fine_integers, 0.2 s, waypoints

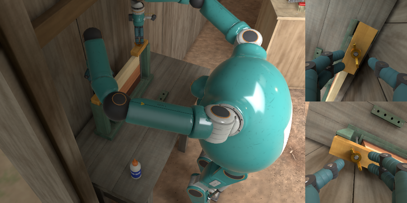R 543 -201 318, 0 -1 -100, -45 89 -1, 40, tips 0 -29 146, 12 28 147, -12 28 147. L 547 154 318, 1 1 -100, 93 37 2, 39, tips 0 29 145, 12 -27 147, -12 -27 146. Base. Camera -11 824 1162, 28 -60 -75, -91 -42 0
54347,-20118,31788,7272,-30496,217,3997,0,-2917,14578,1151,2803,14699,-1152,2778,14666,54727,15370,31781,17619,25905,212,3905,0,2897,14532,1152,-2740,14661,-1152,-2695,14644,0,0,0

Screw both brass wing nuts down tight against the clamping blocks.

54438,-20075,32888,7293,-30486,212,3843,0,-2906,14587,1152,2736,14678,-1152,2757,14674,54684,15461,32881,17643,25909,210,3811,0,2829,14523,1151,-2685,14646,-1152,-2724,14664,-4,-1,0
